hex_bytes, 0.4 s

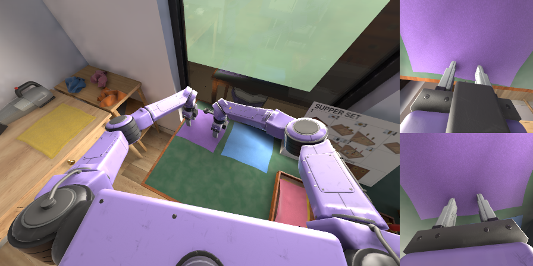R 102 675 429, 0 100 0, 46 0 89, 47. L -57 675 512, 0 100 0, -46 0 -89, 47. Base. Head 10 58. Camera 689, 0 85 53, 100 0 0

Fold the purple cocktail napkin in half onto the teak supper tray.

7F78057FA80080080086D8098058068047FC81E8E9800800800800800
